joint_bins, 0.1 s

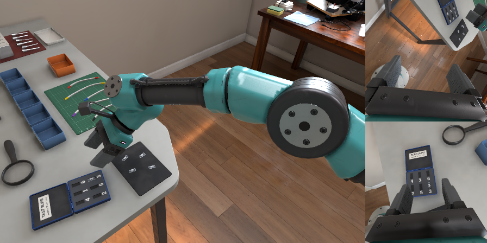R joints -12 68 46 31 49 101, 852 30 112, 25 72 -65, 94 -33 0, 61. L joints 2 8 128 146 -13 52, 488 203 251, 54 -15 -83, 36 -85 39, 94. Camera 397 194 643, 49 -53 -69, -72 -69 2

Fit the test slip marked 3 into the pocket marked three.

129 124 132 129 127 126 254 128 128 128 128 128 128 255
